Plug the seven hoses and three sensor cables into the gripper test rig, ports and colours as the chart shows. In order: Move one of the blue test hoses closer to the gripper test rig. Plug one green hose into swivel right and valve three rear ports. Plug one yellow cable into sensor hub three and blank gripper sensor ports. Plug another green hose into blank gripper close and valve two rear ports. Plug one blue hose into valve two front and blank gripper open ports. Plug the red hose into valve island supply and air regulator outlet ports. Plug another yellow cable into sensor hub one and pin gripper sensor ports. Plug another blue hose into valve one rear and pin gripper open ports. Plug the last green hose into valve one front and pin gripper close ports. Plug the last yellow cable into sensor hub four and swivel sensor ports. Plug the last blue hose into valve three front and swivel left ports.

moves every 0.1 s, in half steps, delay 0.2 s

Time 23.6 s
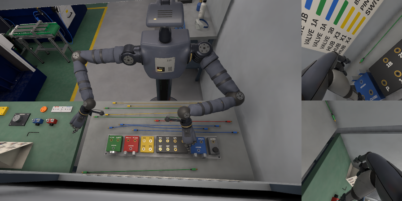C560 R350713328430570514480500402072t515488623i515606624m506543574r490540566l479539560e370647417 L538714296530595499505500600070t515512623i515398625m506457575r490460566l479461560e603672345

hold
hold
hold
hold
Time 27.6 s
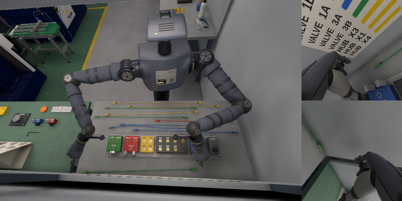C560 R362712281427568505494500400072t515488623i515606624m506543574r490540566l479539560e370648373 L553712275531595502490501600070t515512623i515398625m506457575r490460566l479461560e609671334

R503570470505510488500 L486558475531502478500
R502570468503510489500 L485558473529500480500
R504566472502510487500 L489558478529502480500
R507562475502510487500 L492556482527502481500
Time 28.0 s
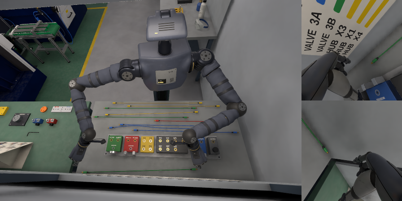C560 R363722277432573509489502401072t515488623i515606624m506543574r490540566l479539560e372663370 L551721273541590517490486599070t515512623i515398625m506457575r490460566l479461560e600673329

R507562475500510487500 L490556482527502481500
R505564475501508489500 L490558480526502481500
R501560485502504493500 L491554486515500487500
R501552496 L497548497
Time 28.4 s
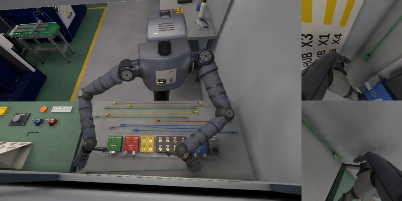C560 R364737271441579516481506402072t515488623i515606624m506543574r490540566l479539560e378679364 L550733269554576536488466593070t515512623i515398625m506457575r490460566l479461560e584675323

R501544502 L503546501e489514504
R503542503 L505544503
R503534501 L503536501
R500528500 L500528500
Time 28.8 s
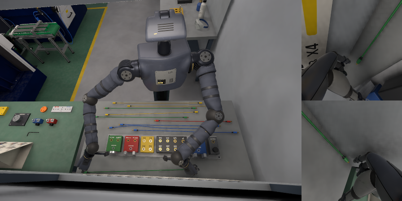C560 R364748269444581518479508402072t515488623i515606624m506543574r490540566l479539560e383686361 L548743267558570541485460590070t515512623i515398625m506457575r490460566l479461560e574679323

R498522501 L497520499
R501516502 L500516500
R501512502
Ri502499501
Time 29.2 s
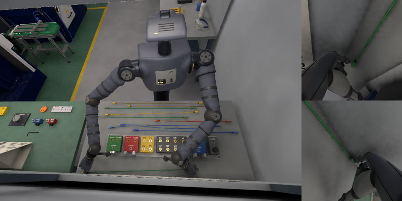C560 R364755269444581517480507402072t515488623i514606623m506543574r490540566l479539560e385689361 L549751267558571540485460591070t515512623i515398625m506457575r490460566l479461560e572682324

Ri503498501
Ri504498501
hold
Ri505500501
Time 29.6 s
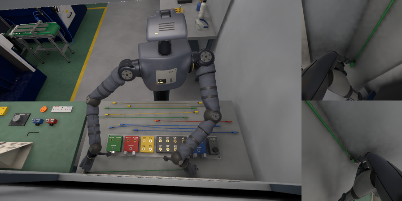C560 R365756269444581516480506402072t515488623i513607623m506543574r490540566l479539560e385690361 L549752267558571540485460591070t515512623i515398625m506457575r490460566l479461560e572683324

R499508511 L498500501503500501500
R500508521i505500501 L499500503504500501500
R500506525 L499498504504500499500
R500504527i506495503 L499498504504500499500
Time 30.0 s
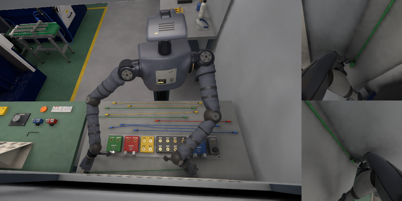C560 R364756269444581516480505402072t515488623i513606623m506543574r490540566l479539560e385690361 L549752267558571540486460591070t515512623i515398625m506457575r490460566l479461560e572682324

R502498520 L499498504506500500500
R500488506i505496502 L499498504506500500500
R498480492i498501500 L499498504
R499484484i496502499 L500500506504500499500
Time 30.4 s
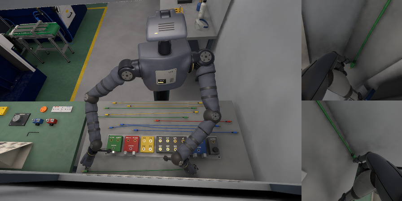C560 R365756275444581517480506402071t515488623i519604624m506543574r490540566l479539560e382687365 L549752269558569543485456589070t515512623i515398625m506457575r490460566l479461560e572682324

R500492481 L502500508
R500504481 L501500508
R501514485 L500500506
R500520494 L502500506
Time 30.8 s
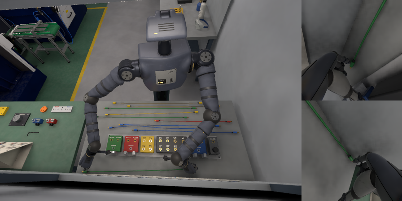C560 R364753272444581518480507402071t515488623i516605624m506543574r490540566l479539560e383687363 L549751270558568545485454588070t515512623i515398625m506457575r490460566l479461560e572682324

R499518504 L502500508
R502512518 L501500508
R500510527 L500500506
R499508530i503498501 L497500505
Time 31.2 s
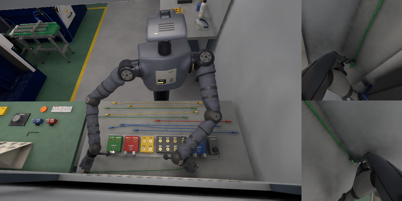C560 R364756270444581517480506402072t515488623i514606623m506543574r490540566l479539560e385689361 L549751271558568545485454588070t515512623i515398625m506457575r490460566l479461560e573683324

R499508530i504496502e484482516 L498500507
R501508529 L500500506
R501506529 L502500506
R502498527i499500500 L500498506
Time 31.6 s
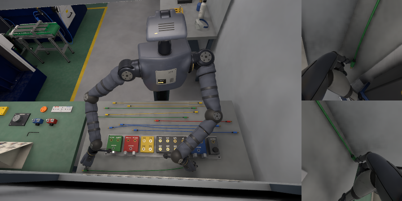C560 R365756275444581516480505402073t515488623i513609622m506543574r490540566l479539560e382687365 L549751273558568545485454588070t515512623i515398625m506457575r490460566l479461560e574683324

R500498527 L501498508
R500500527 L502500508
R500484521 L501486504
R501458508 L500460500
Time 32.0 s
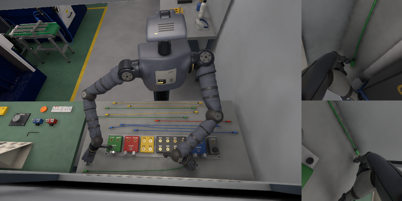C560 R365757282444581517480507402072t515488623i516605624m506543574r490540566l479539560e379683369 L549751275558568545485454588070t515512623i515398625m506457575r490460566l479461560e576683325

R499440498t500508501i500492501 L499440496t500490501i500508500
R501436497t500511501i500489501 L501436497t500486501i500511500
R501436497t500512501i500488501 L501436497t500486501e513464489
R499436496t500510498i500487492 L499436498i500511490
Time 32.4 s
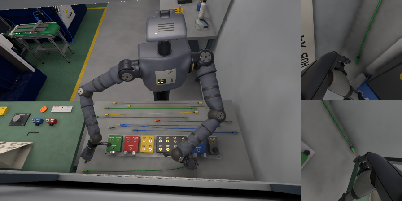C560 R365749284444581517480507402069t515489624i515603624m506543574r490540566l479539560e375676371 L549744275558568545485454588068t515511623i515399625m506457575r490460566l479461560e578681324

R498450494500502500500t500511492i500486486 L499452496t500497497i501513482
R498478492501504502500t500513484i501487483 L502482493495500497500t500494493i501511483
R497496490499504504500t500511484i501490489 L504500492492500494500t501489485i501509491
R496502489500504506500t501511489i501490495 L504506492490500495500t500489484i501510498
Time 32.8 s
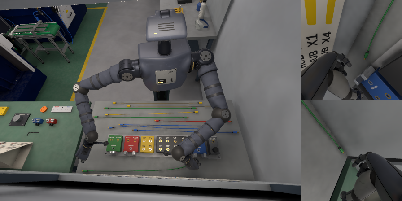C560 R365736283444581517479507402043t516505622i515584619m506543574r490540566l479539560e373668371 L549731274558568545485454588044t515497624i516418617m506457575r490460566l479461560e581674322

R496502489500504506500t501512495i501490499 L502506493490500495500t500489488i501512500
R497500490500504506500t501510499i500495500 L503506495492500494500t500490495i500505500
R497500490500504506500t501510499i501495500 L503506495490500495500t501490498i500505500
R497500490499504504500t500502500i500499499 L504506492490500495500t501493500i500501500
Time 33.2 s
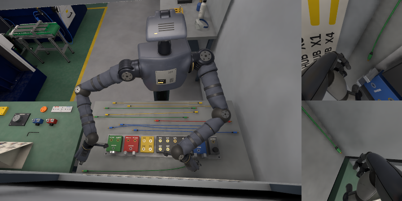C560 R364736281442579519476506403022t516520607i517571607m506543574r490540566l479539560e375673369 L550731272561568540484461591025t516484608i517431608m506457575r490460566l479461560e581674322

R497502490499502504500t500501498i501492497m500500498r500500498l500500498 L504504492490502495500t500499499i501506498m500500498r500500498l500500499
R497502490500502506500t500498500i500497500m499500500r500501500l500500499 L503504495490502495500t500501500i500501500m500500499r499500500l501500500
R497502490500504506500t500502500r500501500 L503506495492500494500t500498500
R497504490499504504500t500502500i500499501m500500501r500500501 L502506493492500494500m500500501r500500501
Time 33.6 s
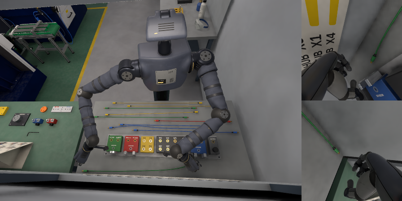C560 R363736279439577521473505404013t517527606i517566607m506543574r490540566l479539560e376676367 L550732270564569535483469593013t517474607i517435608m506457574r490460566l479461560e580675322

R496504489499504504500t501510497i502491496m500500498r500500498l500500499 L502506493490500495500t501495500
R497504490500504506500t500501500i500498500m500501500r500499500l500500501 L503508495490500495500t501495498i501506498m500500499r500500499l500500499
R497502490500504506500i499503501m500500501 L503508495490500495500t500498500i500501500m500500501r500500499l500501500
R497502490499504504500r500500501 L505508494490500495500i500499500r499500500
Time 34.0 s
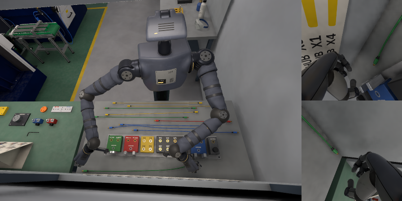C560 R362736276437574523470503405008t517530605i518562607m506543573r490540566l478539559e379680364 L551734269567568530481476595011t517472607i518435608m506457574r490460566l479461560e579676322

R498506492499504504500m500500501 L505506494490500495500t500501501m500500501r500500501
R499512496499502504500 L503506495490500495500
R499516498499502504500 L503512495492500494500l500499500
R499518498501502504500 L501520497492500494500
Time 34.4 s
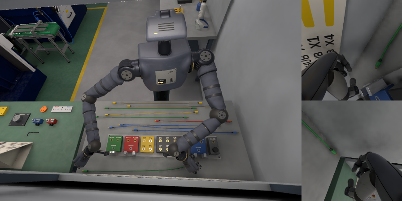C560 R361737274435572524467502406010t517529606i518564607m506543574r490540566l478539560e381684362 L552735267570567525481485597009t517470607i518436608m506457575r490460566l479462560e579677322

R499516498501502504500 L500524500490500495500
R499516498499502503500 L500524500490500495500
R501516497499502503500 L502524499490500495500
R499516498499502504500 L502526499490500495500
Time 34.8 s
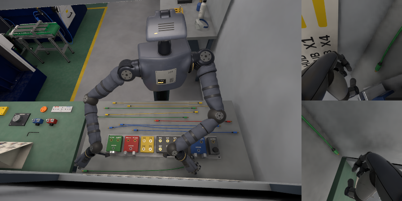C560 R361741274433570526465502406010t517529606i518565608m506543574r490540566l478539560e383686361 L552739266572566520480492598009t517470607i518435608m506457574r490460566l478461560e577679323

R499512498 L500520500492500496500
hold
R500500500500502500500
hold
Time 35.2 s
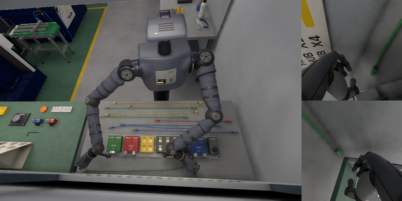C560 R361744273432568526464500407010t517529606i518565608m506543574r490540566l478539560e385689360 L553744266575564516480500598009t517470607i518435608m506457574r490460566l478461560e574682324

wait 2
L500500500
R503498501
L500500500
hold
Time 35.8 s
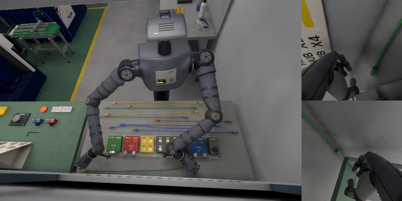C560 R361744273432568527463500407010t517529606i518565608m506543574r490540566l478539560e385689359 L552744266575564515480500598009t517470607i518435608m506457574r490460566l478461560e574683324

hold
R502498499500498500500t500491501i499509500
R506498498499498498500t498484505i497517505
R508498498501498496500t497482512i497523516
R510498497501496496500t498478517i498526517
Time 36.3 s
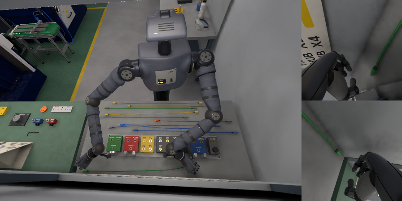C560 R361744273432568526464500407012t517528606i517566608m506543574r490540566l478539560e385689359 L552744266575564515480500598009t517470607i518435608m506457574r490460566l478461560e574683324

R510498497t499473512i500523510
R508498499501498496500t501479505
R508496498501498496500i501507499
R508496498499496496500t500496499
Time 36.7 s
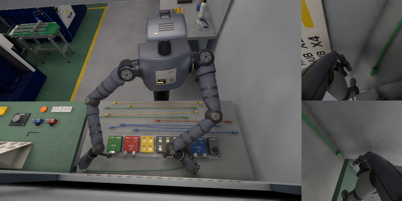C560 R363744273433570525466501406056t515500624i514599625m506544574r490540566l478539560e385689360 L552744266575564515480500598009t517470607i518435608m506457574r490460566l478461560e574683324

R510498499499496496500
R508498499501498496500
R508498498501498496500
R508498498
